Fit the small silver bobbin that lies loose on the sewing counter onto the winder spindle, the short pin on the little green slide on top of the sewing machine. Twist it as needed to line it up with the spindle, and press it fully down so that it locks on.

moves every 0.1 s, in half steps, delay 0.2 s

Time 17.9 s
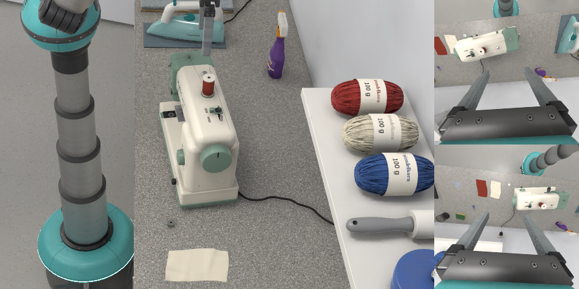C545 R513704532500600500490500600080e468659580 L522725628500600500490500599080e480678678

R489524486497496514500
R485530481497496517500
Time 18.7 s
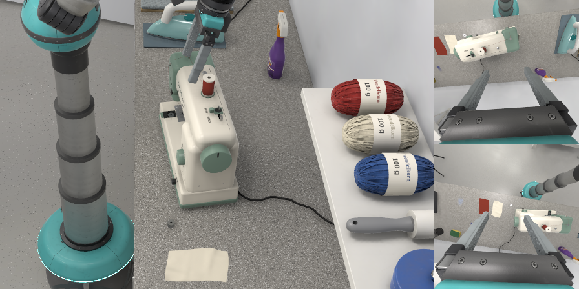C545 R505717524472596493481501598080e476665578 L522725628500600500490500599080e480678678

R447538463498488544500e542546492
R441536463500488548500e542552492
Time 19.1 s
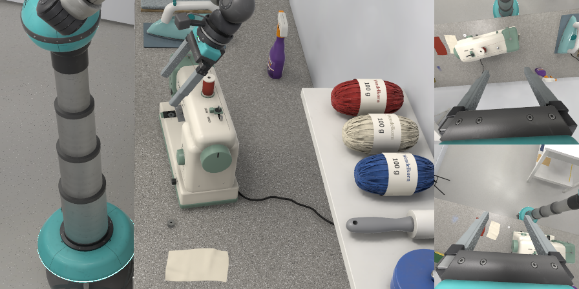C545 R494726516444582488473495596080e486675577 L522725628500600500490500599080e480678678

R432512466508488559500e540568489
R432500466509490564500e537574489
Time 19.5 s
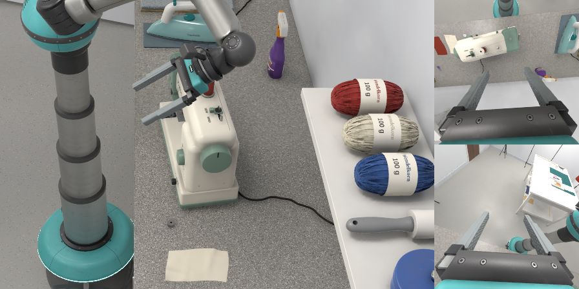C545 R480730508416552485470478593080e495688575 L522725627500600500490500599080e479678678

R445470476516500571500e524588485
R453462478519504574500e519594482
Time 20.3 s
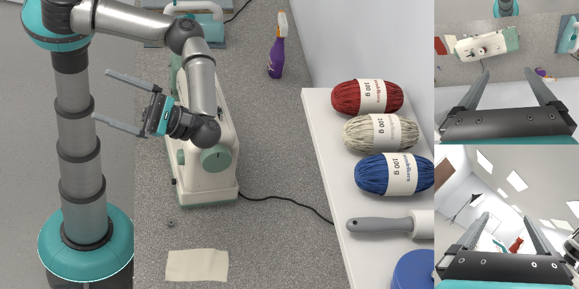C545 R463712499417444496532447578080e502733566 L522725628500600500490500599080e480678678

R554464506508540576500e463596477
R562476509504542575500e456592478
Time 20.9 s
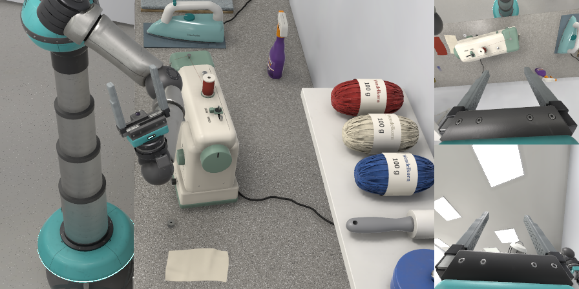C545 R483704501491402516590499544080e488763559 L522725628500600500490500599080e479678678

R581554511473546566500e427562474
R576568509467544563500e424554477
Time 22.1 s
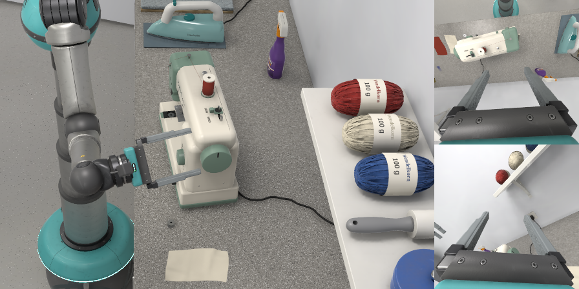C545 R511761502595501532522570432080e439786544 L522725628500600500490500599080e480678678

R465588484457498539500
R462580484460494536500
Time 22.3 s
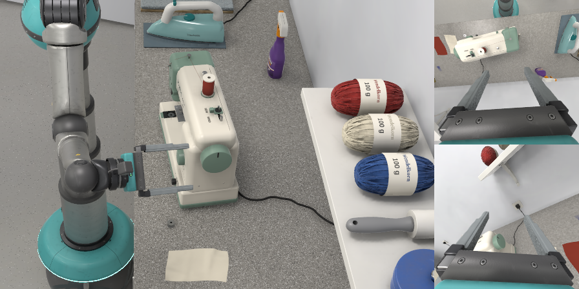C545 R508772501593521529512560421080e432785542 L522725628500600500490500599080e480678678

R458572483463492534500
R456564484467492532500
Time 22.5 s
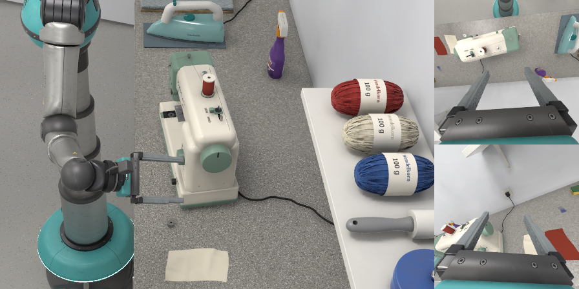C545 R505779499590534527507551414080e429784541 L522725628500600500490500599080e480678678

R458556486470492529500
R459546484473492527500
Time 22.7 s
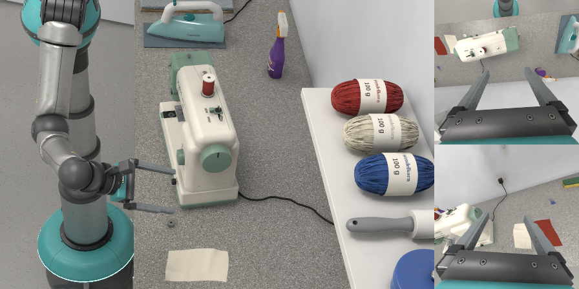C545 R500786497584548524504540408080e424783540 L522725627500600500490500599080e479678678

R461540486477490522500
R466534488480490520500
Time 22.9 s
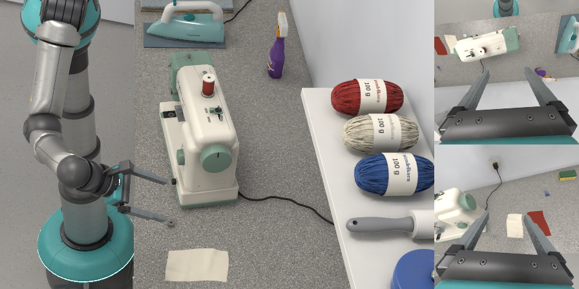C545 R494793495576562520503527404080e418781538 L522725628500600500490500599080e479678678

R470528490483492517500
R475520491489494514500
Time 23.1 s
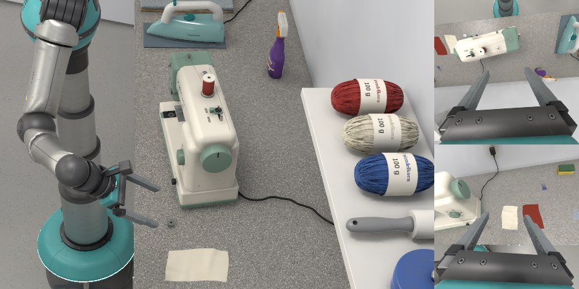C545 R491797494570569518505520402080e416780537 L522725627500600500490500599080e479678678

R480514494491496511500
R487510496493498507500
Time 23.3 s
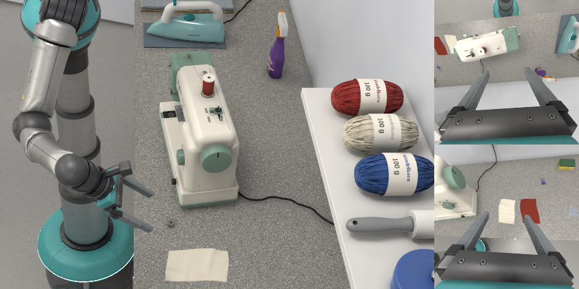C545 R488799493567572516506516402080e415779537 L522725627500600500490500599080e479678678

R494506497496498504500
hold
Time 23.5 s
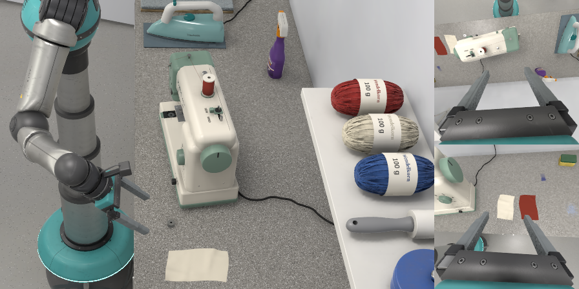C545 R486800493564575515507513401080e413779536 L522725627500600500490500599080e479678678

hold
R499502501500500500468
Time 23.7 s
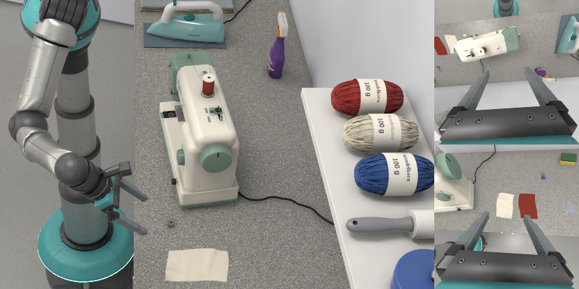C545 R486801492563576514507512401080e413778536 L522725628500600500490500599080e479678678

R500516508499496501500
R500534520497490503500
R503552534496486504500
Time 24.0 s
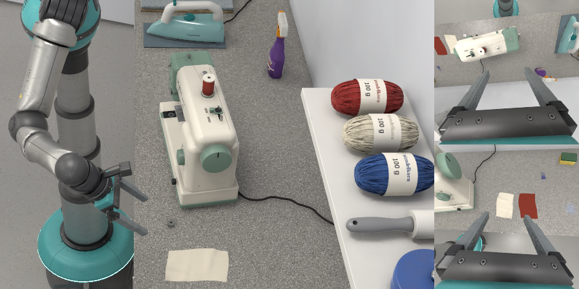C545 R486801493563577514508512401075e412779537 L522725627500600500490500599080e479678678

R505564545494482506500
R508572557491478506500
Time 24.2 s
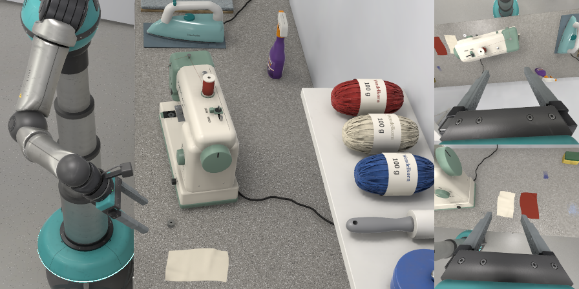C545 R486806495561578516512511401057e412780539 L522725628500600500490500599080e479678678

R511576565491476508500
R514578571490476510500
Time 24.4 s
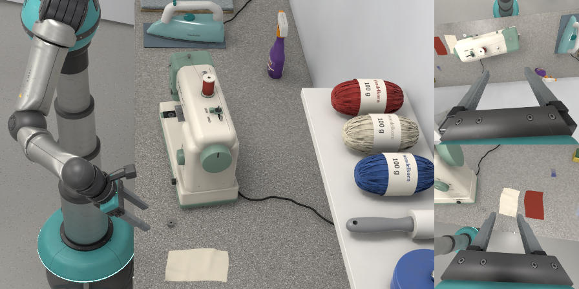C545 R487813501558579519519509402048e411782542 L522725628500600500490500599080e479678678

R516576571490474510500
R516574571491474508500e508518528
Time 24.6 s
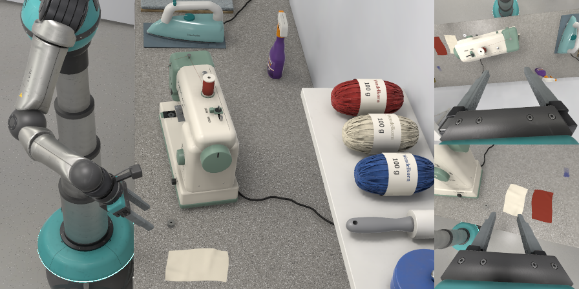C545 R488822508553582521528506404048e410783545 L522725628500600500490500599080e479678678

R518574569493476507500
R518570564493478507500
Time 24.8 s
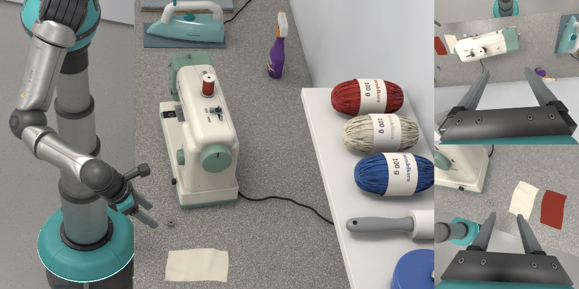C545 R490830516548585523537504407048e411785548 L522725628500600500490500599080e479678678

R515564552493480507500
R512552541493484504500
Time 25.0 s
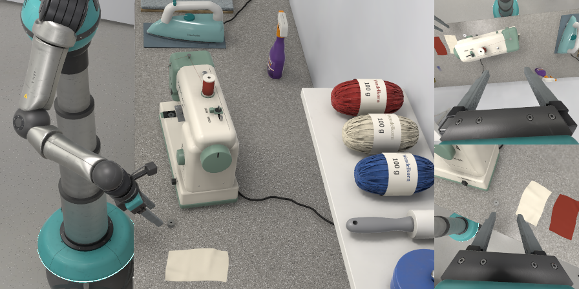C545 R492839524544586524545502411048e412787550 L522725628500600500490500599080e479678678

R510542530494488503500
R506532520497494503500
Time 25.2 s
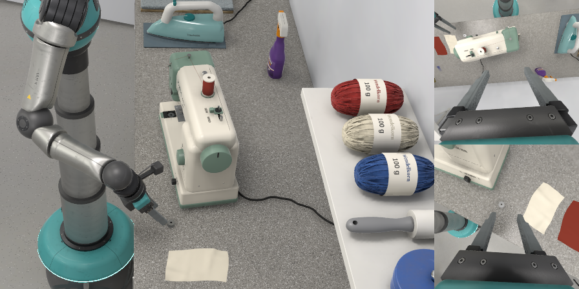C545 R494845529540588525551501414048e413788551 L522725628500600500490500599080e479678678

R506522511e511506511
R504512504e508506509
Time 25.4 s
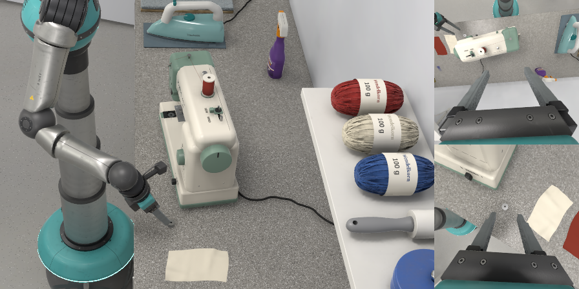C545 R494849532538589525555500416048e414788552 L522725628500600500490500599080e479678678

R501506501
hold
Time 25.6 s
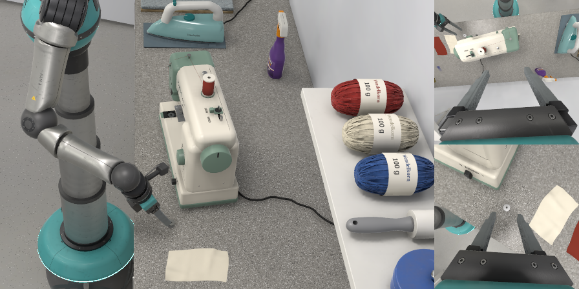C545 R495851533538589525555500416048e416789553 L522725627500600500490500599080e479678678

hold
hold
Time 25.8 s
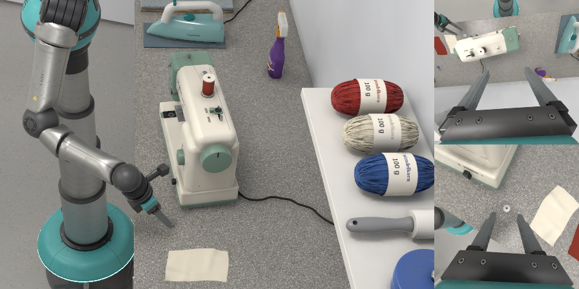C545 R495852533538589525555500416048e415789553 L522725628500600500490500599080e479678678

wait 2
R514518509500500500485
R527538516
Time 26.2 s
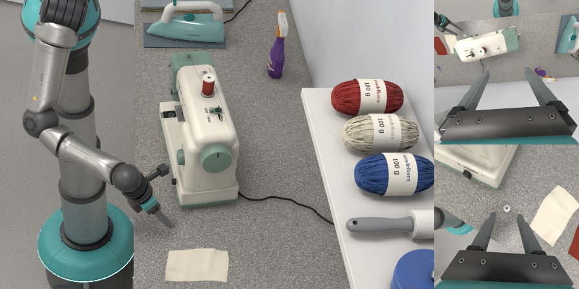C545 R495852533538589525555500416048e415789553 L522725628500600500490500599080e479678678

R528546517
R523544514
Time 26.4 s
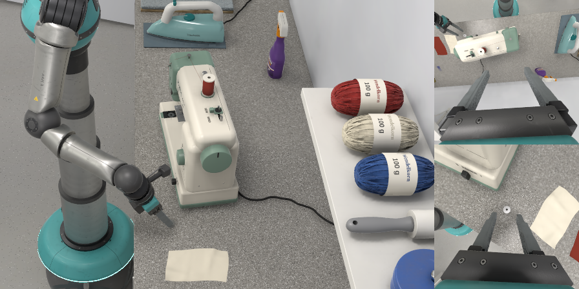C545 R498856535538589525555500416036e418790554 L522725627500600500490500599080e479678678

R513530510
R506516506
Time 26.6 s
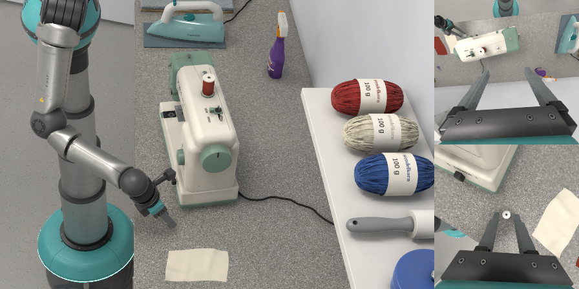C545 R500861536538589525555500416033e421791555 L522725627500600500490500599080e479678678

hold
hold
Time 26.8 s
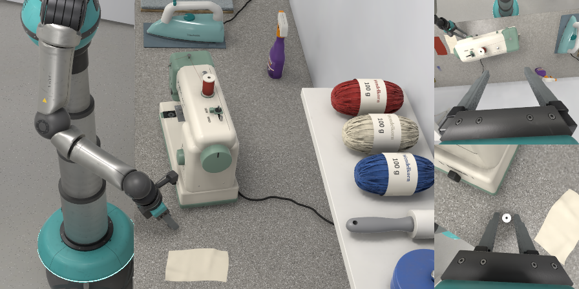C545 R501863537538589525555500416033e422791555 L522725627500600500490500599080e479678678

R500500500500500500467
hold
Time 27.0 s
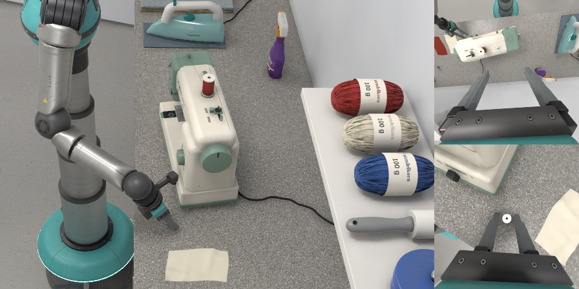C545 R501863537538589525555500416033e422791555 L522725628500600500490500599080e479678678

hold
hold
